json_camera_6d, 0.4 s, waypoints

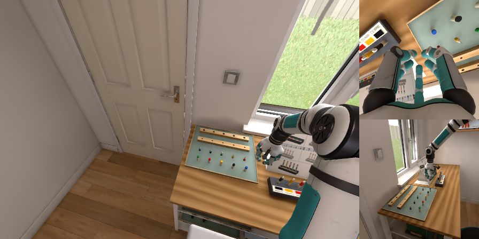R 446 208 816, 0 73 68, 13 -67 73, 28, tips 0 -22 146, 21 -7 147, 13 18 147, -13 18 146, -21 -6 146. Base. Camera 845, 0 -73 -68
{"arm": {"position": [0.446, 0.208, 0.816], "rotation": [-0.991, -0.087, 0.101, 0.133, -0.674, 0.726], "gripper": 0.028, "thumb": [0.000, -0.022, 0.146], "index": [0.021, -0.007, 0.147], "middle": [0.013, 0.018, 0.147], "ring": [-0.013, 0.018, 0.146], "little": [-0.021, -0.006, 0.146]}, "base": [0.000, 0.000, 0.000]}

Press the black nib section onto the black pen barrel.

{"arm": {"position": [0.320, 0.170, 0.871], "rotation": [-0.991, -0.091, 0.097, 0.133, -0.676, 0.725], "gripper": 0.029, "thumb": [0.000, -0.022, 0.146], "index": [0.021, -0.007, 0.147], "middle": [0.012, 0.018, 0.147], "ring": [-0.013, 0.018, 0.146], "little": [-0.021, -0.006, 0.146]}, "base": [0.000, 0.000, 0.000]}
